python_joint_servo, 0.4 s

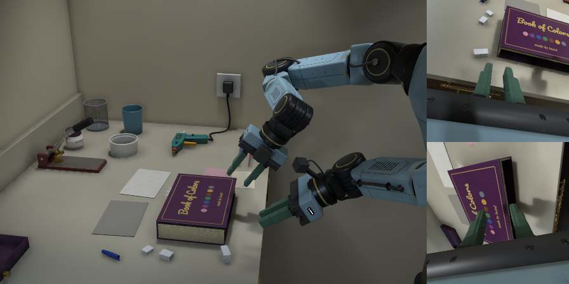R joints 11 73 -28 141 -146 99 6, 337 -394 97, 39 -40 -83, -61 56 -56, 40. L joints 85 -10 -115 95 -160 55 -84, 397 -232 84, 58 -58 -57, -70 -71 0, 20. Torso joints 378. Camera 996 381 638, -55 -73 -41, -81 59 1
right.servo_j([0.194, 1.279, -0.488, 2.458, -2.554, 1.720, 0.096])
right.gripper.move(0.040)
left.servo_j([1.478, -0.176, -2.005, 1.652, -2.797, 0.961, -1.468])
left.gripper.move(0.020)
torso.move(0.378)

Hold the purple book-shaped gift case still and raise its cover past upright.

right.servo_j([0.189, 1.263, -0.496, 2.464, -2.572, 1.740, 0.128])
left.servo_j([1.468, -0.182, -2.013, 1.641, -2.819, 0.955, -1.466])
